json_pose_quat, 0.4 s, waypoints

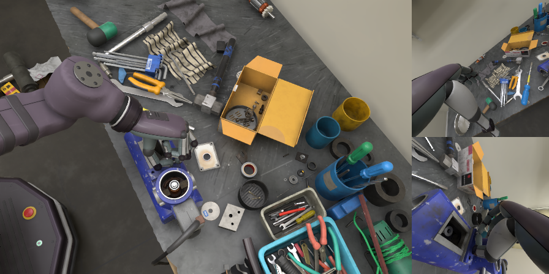R 702 -208 104, -3 -58 -81, 99 -11 4, 0, tips 16 31 121, 17 49 123, 7 36 67, -9 35 58, -22 35 52. L 611 174 333, 0 0 -100, -100 0 0, 114, tips 15 24 137, 21 -109 141, 4 -109 140, -13 -110 136, -28 -111 118. Camera 622 -392 690, 26 33 -91, 87 -49 7
{"right": {"position": [0.702, -0.208, 0.104], "rotation": [0.219, 0.714, 0.630, -0.215], "gripper": 0.000, "thumb": [0.016, 0.031, 0.121], "index": [0.017, 0.049, 0.123], "middle": [0.007, 0.036, 0.067], "ring": [-0.009, 0.035, 0.058], "little": [-0.022, 0.035, 0.052]}, "left": {"position": [0.611, 0.174, 0.333], "rotation": [0.001, 0.707, -0.707, -0.001], "gripper": 0.114, "thumb": [0.015, 0.024, 0.137], "index": [0.021, -0.109, 0.141], "middle": [0.004, -0.109, 0.140], "ring": [-0.013, -0.110, 0.136], "little": [-0.028, -0.111, 0.118]}}

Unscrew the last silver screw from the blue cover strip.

{"right": {"position": [0.702, -0.206, 0.101], "rotation": [0.257, 0.564, 0.767, -0.166], "thumb": [0.016, 0.033, 0.120], "index": [0.018, 0.045, 0.121], "middle": [0.007, 0.037, 0.066], "ring": [-0.009, 0.036, 0.058], "little": [-0.023, 0.035, 0.052]}, "left": {"rotation": [0.000, 0.707, -0.707, 0.000]}}
